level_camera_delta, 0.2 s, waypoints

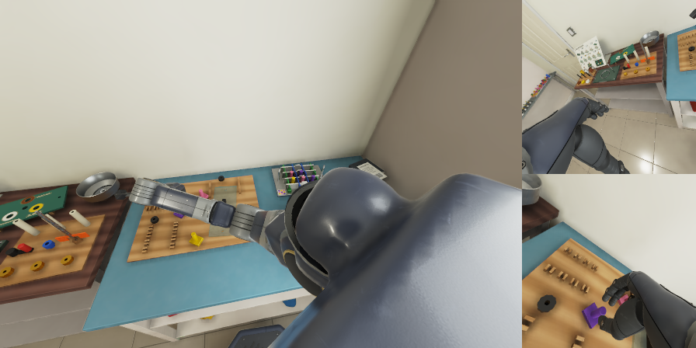R -344 611 458, 0 100 0, -7 0 100, 23, tips 15 28 124, 24 65 125, 6 66 125, -10 40 66, -21 39 59. L -496 320 -194, 0 100 0, 79 0 -62, 96, tips 15 12 123, 21 -106 124, 4 -106 125, -13 -107 122, -28 -104 102. Base. Head -52 44. Camera 693, 0 70 72, 100 0 0

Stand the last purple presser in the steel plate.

R501505501500500500501t500500500i500500500m500500500r500500499l500501499 L500500500500500500500 B500500500
